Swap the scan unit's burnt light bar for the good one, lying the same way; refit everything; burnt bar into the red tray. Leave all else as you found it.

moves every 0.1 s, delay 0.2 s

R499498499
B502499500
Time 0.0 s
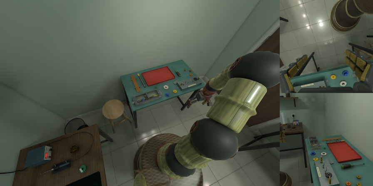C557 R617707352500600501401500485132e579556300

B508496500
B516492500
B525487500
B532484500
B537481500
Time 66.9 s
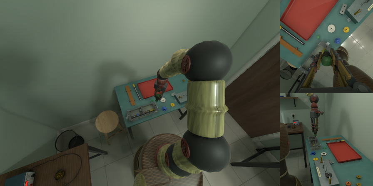C557 R537696367501600500585499447031e539548298

R502498494500562499500
R501499494500562500500
R500499494500562500500
R498498495500562500500
R497498495500562499500
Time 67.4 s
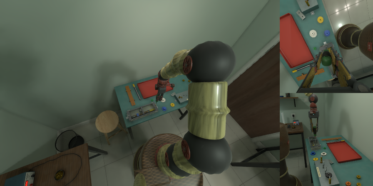C557 R538696365500600499491499400031e540548297

R497498496500562499500
R496498497501562500500
R496498498501562500500
R496499499500562500500
R496499500500562500500
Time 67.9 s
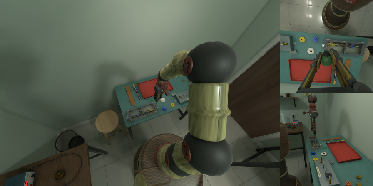C557 R536696363500600499407499463031e540547296

R496499501501562500500
R496498502501562500500
R497498502500562500500
R499498503500562500500
R500498504501562500500
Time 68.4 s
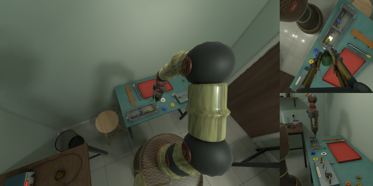C557 R534696364499600501425499566031e539547296

R501498505501562499500
R501499504500558499500
R501502502500538500500
R501505500501512500500
R500503497501479500500
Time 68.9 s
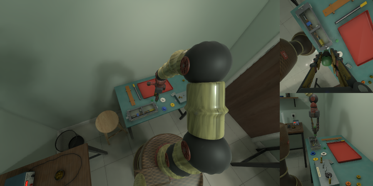C557 R533696366500600500523500597031e538548298

R500501495501457500500
R500501496500464500500
R501501498500484501500
hold
hold
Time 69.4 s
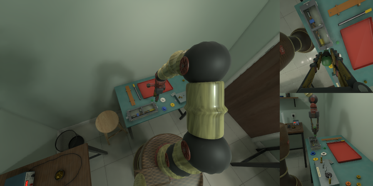C557 R533697366500600501497499600031e538548298

R501501497501475500500
R501501494501450500500
R502501494500438501500
R504501495500437501500
R505501496500437501500
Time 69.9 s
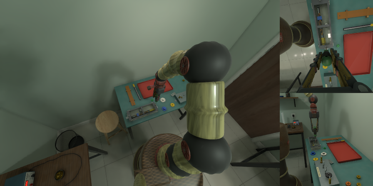C557 R533697365500600501462499593031e538548298

R505501496500437501500
R505501497500437500500
R506501498500437500500
R506501499500437501500
R506501501500437501500
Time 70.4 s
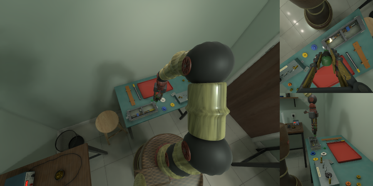C557 R535697364499600500400499508031e539548297

R505501502500436500500
R504501502500436500500
R503501503501437500500
R502501503501437500500
R501501503501437500500
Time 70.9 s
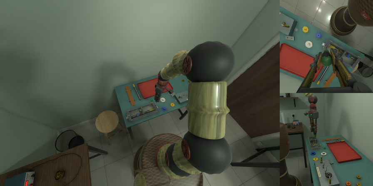C557 R537697365499600498448498415031e540548298

R500501504500437500500
R499501504500437501500
R498501503500437501500
R497501502501437501500
R497501501501441501500
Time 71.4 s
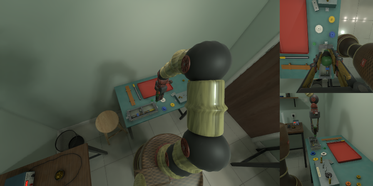C557 R537697367501600498552498415031e540549300

R498498500501461501500
R500495499501487500500
R503494498501521500500
R504495497501547500500
R505497496500559500500
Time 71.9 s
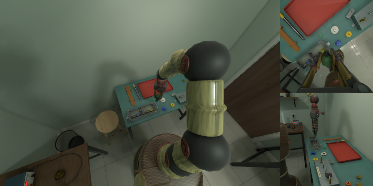C557 R536697368501600500597499475031e539549299

R504498495500561500500
R503498495500562499500
R502499494500562499500
R500499493500562500500
R499499493500562500500
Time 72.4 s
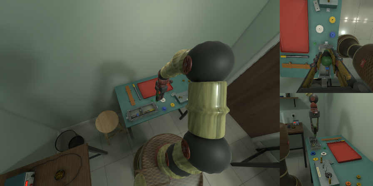C557 R538696366500600499534499406031e540548297

R499498494500562500500
R498498496500562499500
R497498497500562500500
R496498497500562500500
R495498498501562500500
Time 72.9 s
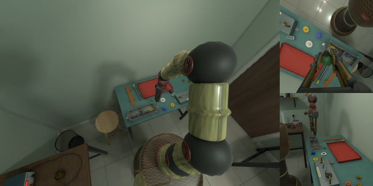C557 R537696364500600499432499427031e540547296

R495499499501562499500
R496499500500562500500
R496499500500562500500
R497498502500562500500
R498498503501562500500
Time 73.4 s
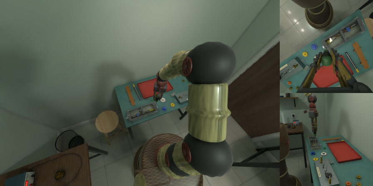C557 R534696363499600500404499528031e539547296

R499498504501562500500
R499498504501562500500
R500498504500562499500
R501499504500558499500
R501502502501538500500
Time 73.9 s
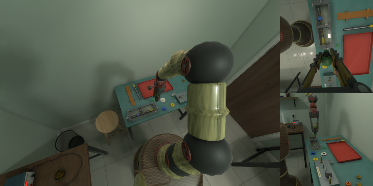C557 R533696365499600501481499598031e538547297

R501505500501511500500
R501503496500478500500
R500501495500457500500
R500501496501465500500
R501501498500484500500
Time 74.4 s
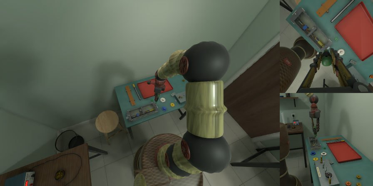C557 R533697367500600500524500597031e538548298

hold
hold
R502501496501475501500
R502501494501451501500
R503501494501439501500
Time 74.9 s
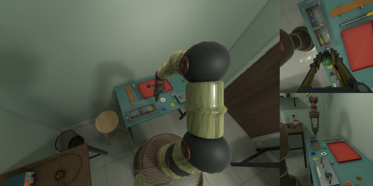C557 R533697366500600500493500600031e538548298

R503501495500437500500
R504501496500437500500
R505501497500437500500
R506501497500437501500
R506501498500437501500
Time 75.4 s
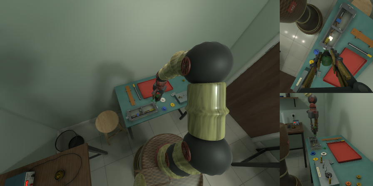C557 R534697364499600500413500550031e539548297

R506501499500437501500
R505501501500437500500
R505501502500437500500
R504501502500437500500
R503501503501437501500
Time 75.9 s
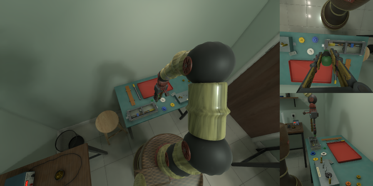C557 R536697364499600499416499446031e540548297

R503501503501436501500
R501501504500436501500
R500501504501437500500
R499501503501437500500
R498501503501437501500
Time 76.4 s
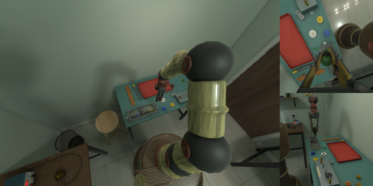C557 R538697366500600498511498401031e540549299

R497501502500437501500
R497500502500441501500
R498498500501461501500
R500495499501488500500
R502494497501521500500
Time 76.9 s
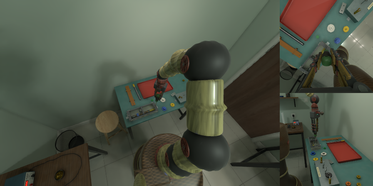C557 R536697368501600499593499463031e539549300

R504495497501546500500
R505497496500559500500
R504498495500562500500
R503498495500562499500
R502499494500562499500
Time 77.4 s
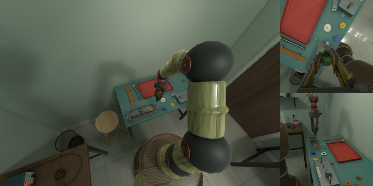C557 R537696367500600500571499430031e540548298

R500499494500562499500
R499499493500562500500
R499498494500562500500
R498498495500562500500
R497498496500562500500
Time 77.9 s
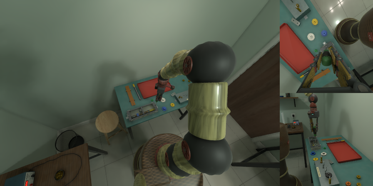C557 R537696364500600499469499405031e540547297

R496498497501562500500
R495498498501562499500
R495499499500562499500
R496499500500562500500
R496499502501562500500
